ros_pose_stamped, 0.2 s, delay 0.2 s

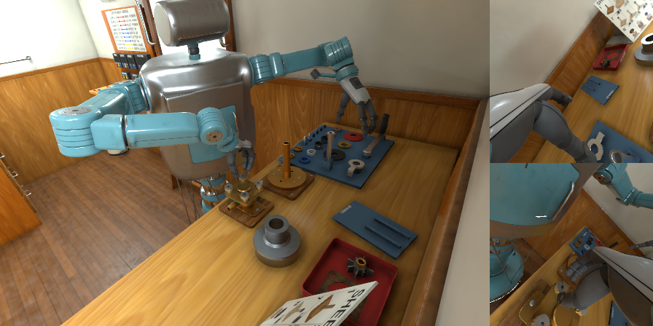R 355 9 960, 0 0 -100, -44 90 0, 34, tips 15 22 125, 24 71 126, 7 71 125. L 444 357 1052, 0 0 -100, -100 0 0, 96, tips 15 12 123, 24 -106 124, 6 -106 125. Base. Camera 959 -231 1397, -78 33 -54, 44 89 -9
right_pose: {position: {x: 0.3550, y: 0.0085, z: 0.9599}, orientation: {x: -0.224, y: 0.975, z: -0.001, w: 0.002}}
right_gripper: {position: 0.0337}
right_thumb: {thumb_x: 0.0149, thumb_y: 0.0223, thumb_z: 0.1247}
right_index: {index_x: 0.0236, index_y: 0.0710, index_z: 0.1255}
right_middle: {middle_x: 0.0067, middle_y: 0.0710, middle_z: 0.1255}
left_pose: {position: {x: 0.4442, y: 0.3567, z: 1.0517}, orientation: {x: 0.705, y: -0.709, z: 0.001, w: 0.002}}
left_gripper: {position: 0.0960}
left_thumb: {thumb_x: 0.0146, thumb_y: 0.0121, thumb_z: 0.1230}
left_index: {index_x: 0.0241, index_y: -0.1059, index_z: 0.1242}
left_middle: {middle_x: 0.0064, middle_y: -0.1063, middle_z: 0.1251}
base: {forward: 0.0000, left: 0.0000, turn_left: 0.000}

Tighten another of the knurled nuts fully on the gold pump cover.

right_pose: {position: {x: 0.3679, y: -0.0218, z: 0.9671}, orientation: {x: -0.467, y: 0.884, z: 0.000, w: 0.003}}
right_gripper: {position: 0.0340}
right_thumb: {thumb_x: 0.0146, thumb_y: 0.0218, thumb_z: 0.1242}
right_index: {index_x: 0.0236, index_y: 0.0709, index_z: 0.1256}
right_middle: {middle_x: 0.0067, middle_y: 0.0709, middle_z: 0.1255}
left_pose: {position: {x: 0.4442, y: 0.3567, z: 1.0520}, orientation: {x: 0.706, y: -0.709, z: 0.000, w: 0.002}}
left_thumb: {thumb_x: 0.0147, thumb_y: 0.0121, thumb_z: 0.1232}
left_index: {index_x: 0.0242, index_y: -0.1054, index_z: 0.1243}
left_middle: {middle_x: 0.0063, middle_y: -0.1065, middle_z: 0.1251}
